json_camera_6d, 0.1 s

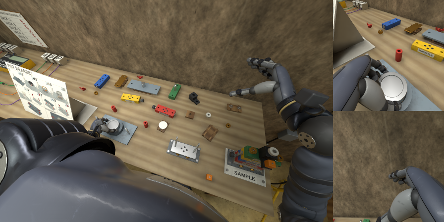R 235 -103 381, -53 -27 80, 50 -87 4, 96, tips 15 -12 123, 21 106 124, 4 106 125, -13 107 122, -28 104 102. L -304 80 686, 41 11 91, 70 60 -39, 42, tips 15 -8 125, 15 -85 125, 6 -45 63, -10 -43 56, -22 -42 51. Base. Camera 678, 0 -54 -84
{"right": {"position": [0.235, -0.103, 0.381], "rotation": [-0.688, -0.420, -0.592, 0.497, -0.867, 0.039], "gripper": 0.096, "thumb": [0.015, -0.012, 0.123], "index": [0.021, 0.106, 0.124], "middle": [0.004, 0.106, 0.125], "ring": [-0.013, 0.107, 0.122], "little": [-0.028, 0.104, 0.102]}, "left": {"position": [-0.304, 0.080, 0.686], "rotation": [0.591, -0.789, -0.168, 0.696, 0.604, -0.389], "gripper": 0.042, "thumb": [0.015, -0.008, 0.125], "index": [0.015, -0.085, 0.125], "middle": [0.006, -0.045, 0.063], "ring": [-0.010, -0.043, 0.056], "little": [-0.022, -0.042, 0.051]}, "base": [0.000, 0.000, 0.000]}

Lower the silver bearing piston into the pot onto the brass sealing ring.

{"right": {"position": [0.235, -0.103, 0.380], "rotation": [-0.687, -0.420, -0.593, 0.497, -0.867, 0.038], "gripper": 0.096, "thumb": [0.015, -0.012, 0.123], "index": [0.021, 0.106, 0.124], "middle": [0.004, 0.106, 0.125], "ring": [-0.013, 0.107, 0.122], "little": [-0.028, 0.104, 0.102]}, "left": {"position": [-0.304, 0.082, 0.688], "rotation": [0.590, -0.789, -0.169, 0.696, 0.604, -0.389], "gripper": 0.027, "thumb": [0.019, -0.040, 0.120], "index": [0.018, -0.053, 0.120], "middle": [0.006, -0.045, 0.063], "ring": [-0.010, -0.042, 0.056], "little": [-0.022, -0.042, 0.051]}, "base": [0.000, 0.000, 0.000]}
